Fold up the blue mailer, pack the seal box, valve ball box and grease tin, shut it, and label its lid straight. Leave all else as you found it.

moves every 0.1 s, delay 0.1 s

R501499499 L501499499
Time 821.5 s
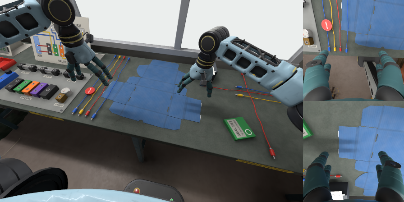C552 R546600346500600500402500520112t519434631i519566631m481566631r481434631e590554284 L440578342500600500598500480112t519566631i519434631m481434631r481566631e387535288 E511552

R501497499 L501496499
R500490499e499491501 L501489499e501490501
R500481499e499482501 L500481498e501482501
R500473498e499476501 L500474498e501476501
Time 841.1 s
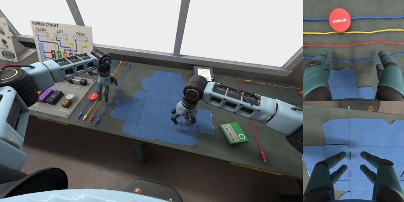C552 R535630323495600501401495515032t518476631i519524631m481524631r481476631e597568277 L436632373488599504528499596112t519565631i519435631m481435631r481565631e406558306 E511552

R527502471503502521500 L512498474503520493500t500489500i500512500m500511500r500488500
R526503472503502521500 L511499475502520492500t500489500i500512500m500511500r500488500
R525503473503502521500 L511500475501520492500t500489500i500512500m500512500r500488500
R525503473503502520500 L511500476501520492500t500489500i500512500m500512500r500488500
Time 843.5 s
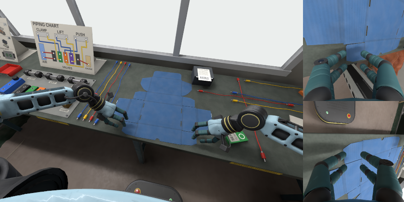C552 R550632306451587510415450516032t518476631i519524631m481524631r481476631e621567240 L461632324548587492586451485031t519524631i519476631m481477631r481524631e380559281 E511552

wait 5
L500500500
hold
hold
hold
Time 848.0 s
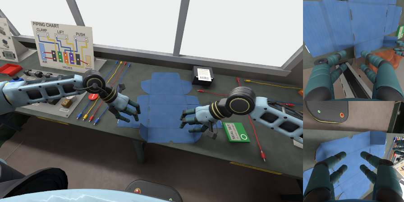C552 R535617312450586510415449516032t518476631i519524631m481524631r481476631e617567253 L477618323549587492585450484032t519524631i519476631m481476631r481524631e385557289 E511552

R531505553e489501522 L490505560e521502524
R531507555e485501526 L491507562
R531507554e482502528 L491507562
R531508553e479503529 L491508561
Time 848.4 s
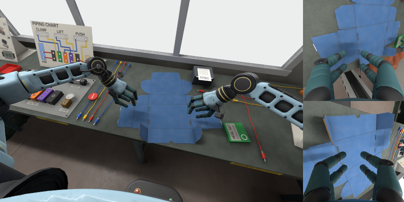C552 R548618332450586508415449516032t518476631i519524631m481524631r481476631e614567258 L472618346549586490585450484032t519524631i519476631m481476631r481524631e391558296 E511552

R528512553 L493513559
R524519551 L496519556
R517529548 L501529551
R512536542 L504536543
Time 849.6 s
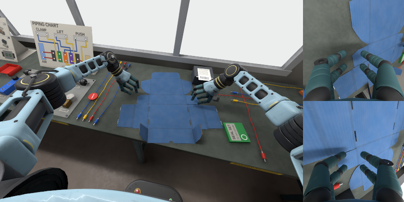C552 R560632360450586509415450516032t518476631i519524631m481524631r481476631e592571279 L472632376549587491586451485032t519524631i519476631m481476631r481524631e418566311 E511552

L539491456502496515500
L542491452502495516500
L542493453501495516500
L541496455501495515500
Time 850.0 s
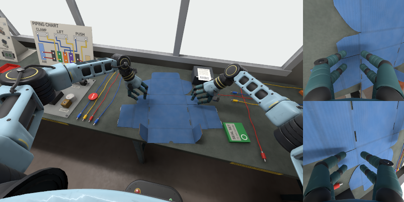C552 R560632360450586509415450516032t518476631i519524631m481524631r481476631e593572279 L485630362532595496594468489032t519524631i519476631m481476631r481524631e414561311 E511552

L538502458501495515500
L536508460501496514500
L534513462501496513500e539496510
L532516464501496512500
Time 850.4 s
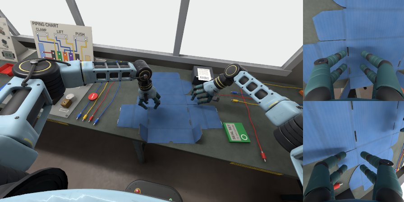C552 R560632360450586509415450516032t518476631i519524631m481524631r481476631e592572279 L497631348516599499599484494032t519524631i519476631m481476631r481524631e423557314 E511552

L527517469501497511500
L520518476501498508500
L512519485500499505500
L504518493
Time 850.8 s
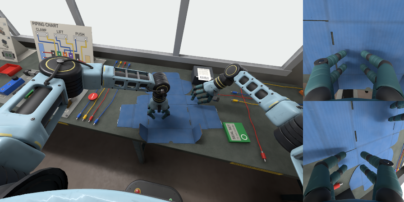C552 R560632360450586509415449516032t518476631i519524631m481524631r481476631e592571279 L507638336501600500600499498032t519524631i519476631m481476631r481524631e436557317 E511552

L500512498
L498508499
L492508502500503500500r500501500
L486508506499506500500
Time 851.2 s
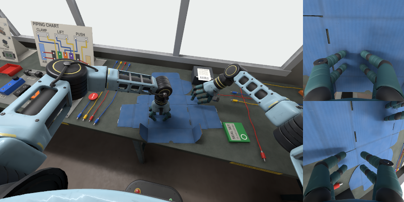C552 R560632361450586510415449516032t518476631i519524631m481524631r481476631e592572280 L508640337500600501600500498031t519524631i519476631m481476631r481524631e439559317 E511552

L480508509499508500500
L476508510500509501500i500498500
L475508511500509501500i500499500m500500501
L477508510499508502500t500492498i500506498m500507499r500491498
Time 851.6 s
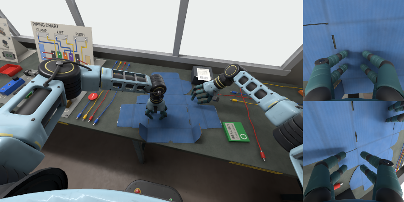C552 R560632361450586510415449516032t518476631i519524631m481524631r481476631e591572280 L504640339501600501599499489032t518528631i519479630m481478630r481525631e434559317 E511552

L482508507499505502500t500486496i500514495m500514496r500482495
Lt500482494i500520492m500518492r500476491
Lt500488497i500511496m500510496r500484495
Lt500506503i500486504m500485504r500511504
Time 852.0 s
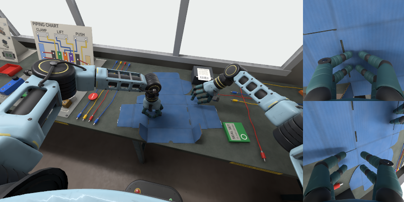C552 R560632361450586509415449516032t518476631i519524631m481524631r481476631e592572280 L499641341501600500598499482006t518516627i519493625m481494625r481509626e431558316 E511552

Lt500513506
Lt500515506i500483505r500515505
Lt500515505i500488504m500486504r500514504
L502501498t500515504i500491503m500488503r500513503
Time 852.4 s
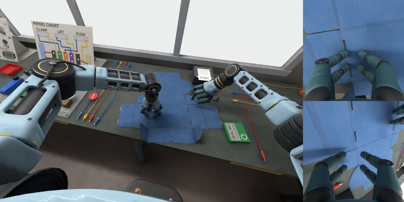C552 R561632361450586510415450516032t518476631i519524631m481524631r481476631e593572280 L498641342500600501598500482021t518518630i519481629m481482629r481517629e431558317 E511552

L507494494t501515503i500491502m500489503r500512503
R498493498 L510490483500498500500t501514502m500491502r500510502
R494479495 L511491467500495500500i500499500m500499500r500501500
R486471490 L509494454500492500500t500495499i500503500m500504499r500496499
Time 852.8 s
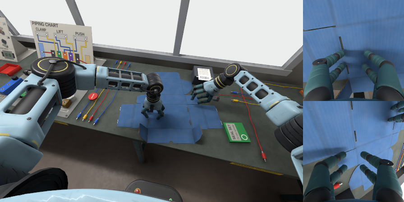C552 R560631360450586509415450516032t518476631i519524631m481524631r481476631e592571279 L500638337500600501599500484044t519533633i519472632m481471632r481530632e431557316 E511552

R478474486500500501500 L508498448500491500500t499491498m500505499
R469484483e509495495 L506500449499491500500r500496499
R462494481500499502500 L502501455499492500500t500496499m500502500
R457500479500499503500 L493501467t500498500e496496500
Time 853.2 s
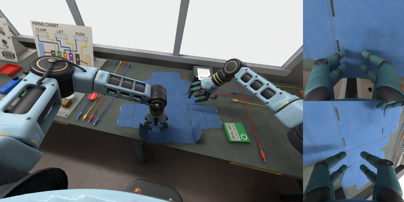C552 R551623356450586510415449516032t518476631i519524631m481524631r481476631e597569276 L503638320500600501600500495034t518525631i519475632m481475631r481525631e431556316 E511552

R454503478500499504500 L482501482m500501500e486495498
R454503477 L476501495499502500500
R453503477500499503500 L475500504499504500500
R453504477500499503500 L476501508500506500500
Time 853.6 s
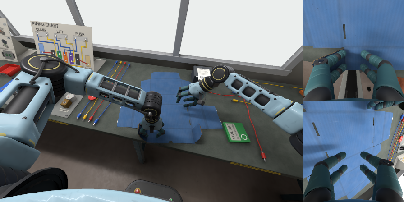C552 R535624348447584510417446515032t518476631i519524631m481524631r481476631e599571275 L497638314500600500600500496032t519524631i519476632m481476631r481525631e427555316 E511552

R454504478501499504500 L477500510500507500500
R459507480 L477500510500507501500
R467514484 L477500510500507501500i500499500
R479522489500500502500e491509503 L482500507500506500500
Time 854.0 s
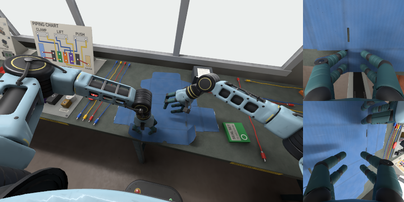C552 R521625341444583510419444514032t518476631i519524631m481524631r481476631e597574275 L490638317501600500599500489031t519524631i519477631m481477631r481525631e419554314 E511552

R490529494 L490500504
R497529497
R500525499 Lm500499500
R501517499 L500500499
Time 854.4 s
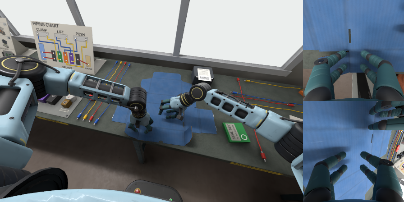C552 R515635339443582510420442514032t518476631i519524631m481524631r481476631e595578275 L486639319501600500599499483031t519524631i519476631m481477631r481525631e415554312 E511552

Li500500499
Rt500498501r500497501
R499504499t500496502r500495501
Rt500495502r500494501
Rt500494502r500493501 Li500500501m500499500
Rt500493502r500492502
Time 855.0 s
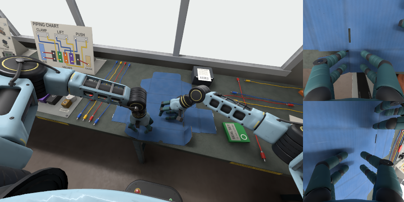C552 R515638339443582510419442514028t519480630i519524631m481524631r481480630e594579275 L485639319500600500599500483032t519524631i519476631m481476631r481525631e415554313 E511552

Rr500492502
Rt500492502r500491502
Rt500491502r500491502 L499501501m500498501
Rr500490502
Rt500491502r500490502 Li500499500
Rt500490502r500489502 L500500500
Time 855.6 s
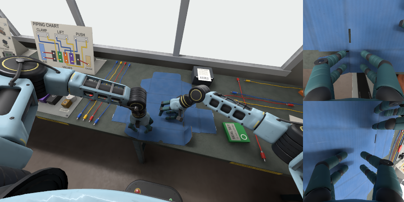C552 R515638340443582510420442514029t519479630i519524631m481524631r481479630e594579276 L485639320500600500599500483031t519524631i519476631m481476631r481525631e415554313 E511552

Rr500489502
Rt500490503r500489502 L500497499m500498500
Rt500489503r500488502 L502486499
L503473498500500498500
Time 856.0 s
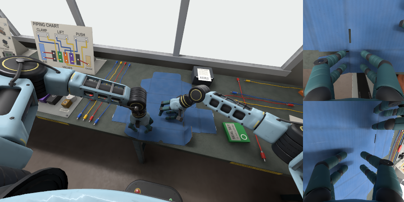C552 R515638340443582510420442514030t519478630i519524631m481524631r481478630e594579276 L485639320500600500599500483032t519524631i519476631m481476631r481525631e415554313 E511552

Rt500489502r500488502 L498463496499499493500m500501500
L489460494497499488500
Rt500489502 L480464494497499483500
Rt500488502r500488502 L473471496497499481500
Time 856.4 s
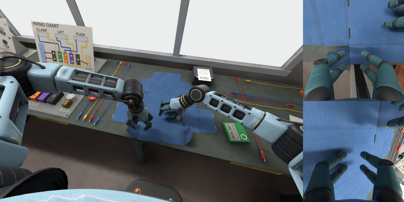C552 R515638340443582510420442514030t519477631i519524631m481524631r481477631e594579276 L485629319506600500599494484032t519524631i519476631m481475631r481525631e408550309 E511552

L467483500496499480500
Rr500488502 L463493503496499479500
Rr500488502 L460500505496500479500
Rt500488502 L462501505497500481500
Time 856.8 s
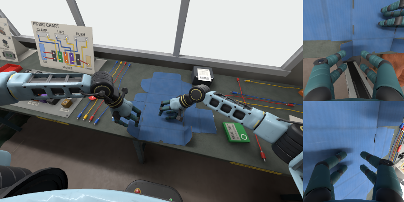C552 R515638340443582510420442514031t519477631i519524631m481524631r481477631e594579276 L474619318533594495593467486032t519524631i519476631m481476631r481524631e387551293 E511552

L474501504498500487500
Rr500488502 L488501502
Rr500488502
hold
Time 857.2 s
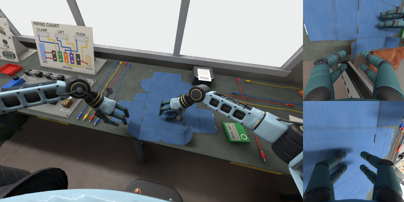C552 R516638340443582510419442514031t519476631i519524631m481524631r481476631e594579276 L464619320550587493586450487032t519524631i519476631m481476631r481524631e379553279 E511552

Rt500488502
hold
hold
Rt500488501
L502499500
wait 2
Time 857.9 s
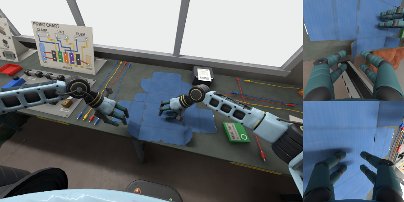C552 R515638340443582510419442514032t519476631i519524631m481524631r481476631e594579276 L464619320549587493586450487032t519524631i519476631m481476631r481524631e379553279 E511552

hold
L507513498
L513526497
L518535497
L518533497
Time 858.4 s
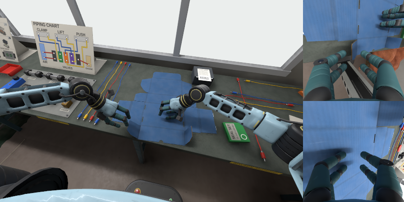C552 R515638340443582510419442514032t519476631i519524631m481524631r481476631e594579276 L466624319549587492586450487032t519524631i519476631m481476631r481524631e380554281 E511552

L518517497
Rt500488502 L518498496e507497512
L520485497
L522482497
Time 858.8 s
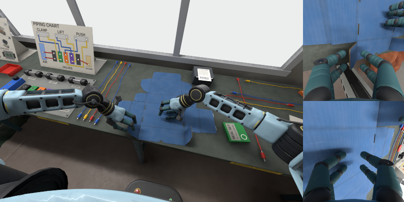C552 R515638340443582510420442514032t519476631i519524631m481524631r481476631e594579276 L473631318549587492586450487032t519524631i519476631m481476631r481524631e384556287 E511552

L526483497
L529486496
L532493495
L532501495
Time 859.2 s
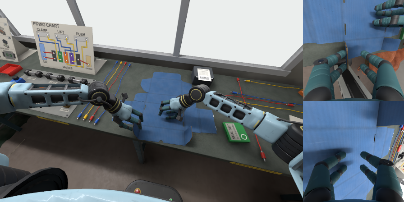C552 R515637340443582510420442514032t519476631i519524631m481524631r481476631e594579276 L480625317549587493586450488032t519524631i519475631m481476631r481524631e388554293 E511552

L531508495
L530512496
L527516496
L523520497i500501500e522506517
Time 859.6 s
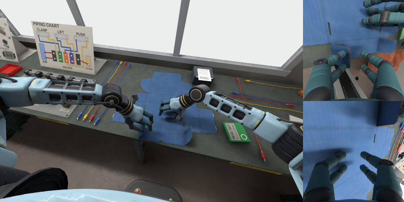C552 R515637340443582510420442514032t519476631i519524631m481524631r481476631e594579276 L493626315549587492586450487032t519524631i519475631m481476631r481524631e396555301 E511552

L516523497
L511523498
L506516499i500501499
L500504500
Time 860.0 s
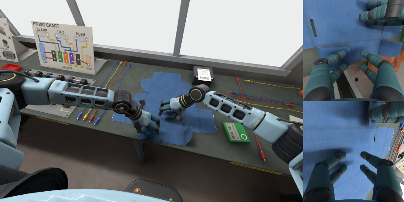C552 R515637340443582510420442514032t519476631i519524631m481524631r481476631e594579276 L499634314549587492586450487032t519524631i519476631m481476631r481524631e403558306 E511552

L488485502
L476469504i500499500
L464462505m500499500
L459463506
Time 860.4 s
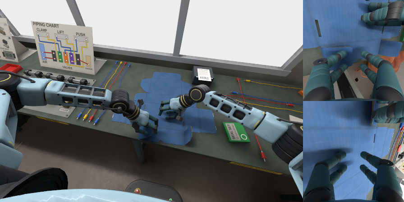C552 R515637340443582510420442514032t519476631i519524631m481524631r481476631e594579276 L497633315549587493586450488031t519524631i519477631m481477631r481524631e399557303 E511552

Rt500489503 L461464508
L467466513
L476478527
L483492542
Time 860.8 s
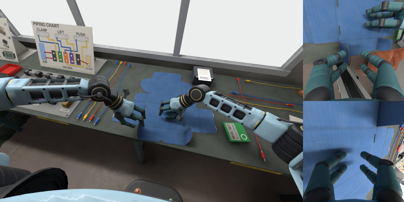C552 R515637340443582510420442514032t519476632i519524631m481524631r481476631e594579276 L482618318550587493586450488032t519524631i519476631m481476631r481524631e387552292 E511552

L488502553e512499516
Rt501488501r500489502 L490506557e517499520
L490507557e519500521
L490508557
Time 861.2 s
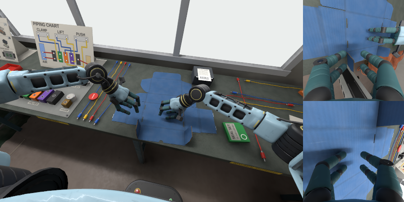C552 R515637340443582510419442514032t519476632i519524631m481524631r481476631e594579276 L476616335550586492586450487032t519524631i519476631m481476631r481524631e390552295 E511552

Rt500488501 L490509557
L491510555
L494515550
L498521545
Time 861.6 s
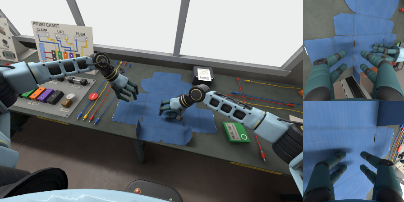C552 R515637340443582510419442514032t519476631i519524631m481524631r481476631e594579276 L472619356550586491585450488032t519524631i519476631m481476631r481524631e398554303 E511552

L501529539
L504532533
Rr500490502 L503524521
L502512510
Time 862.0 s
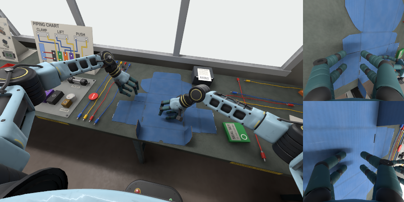C552 R515637340443582510419442514032t519476631i519524631m481524631r481476631e594579276 L472629371550586491585449488032t519524631i519476631m481476631r481524631e411560310 E511552

hold
hold
L501500500
L501502500
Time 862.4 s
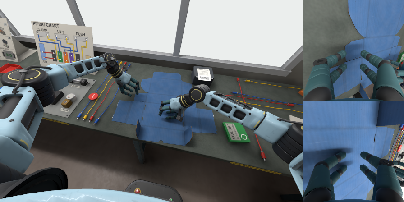C552 R515637340443582510419442514032t519476631i519524631m481524631r481476631e594579276 L473632373549587492586450487032t519524631i519476631m481476631r481524631e414562312 E511552

L502513500
L503524499
L506521499500499500500
L508511498
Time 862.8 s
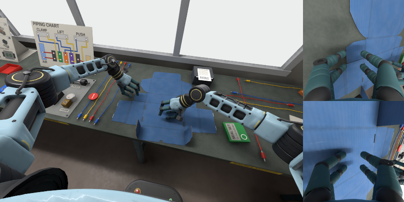C552 R515637340443582510420442514032t519476631i519524631m481524631r481476631e594579276 L473636374549587492586450487032t519524631i519476631m481476631r481524631e416564312 E511552

L509503498
L509500498
L506495499
Rr500490501 L504488500
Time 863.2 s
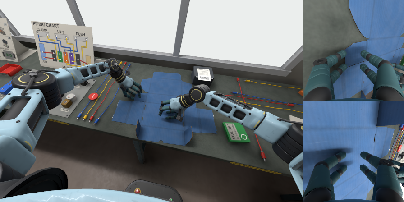C552 R515637340443582510420442514032t519476631i519524631m481524631r481476631e594579276 L476638373549587493586450488032t519524631i519476631m481476631r481524631e417565312 E511552

L504483500
L506480499m500501500
Rr500490502 L508479499
L511478498
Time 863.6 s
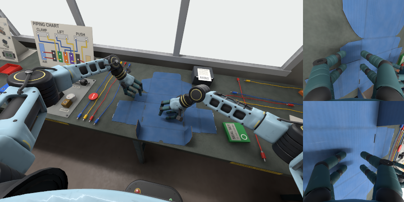C552 R515637340443582510420442514032t519476631i519524631m481524631r481476631e594579276 L477633373549587493586450488032t519524631i519475631m481475631r481524631e416562312 E511552

L514479498e503488503
L517481497e505488503
L520485497
L521490497
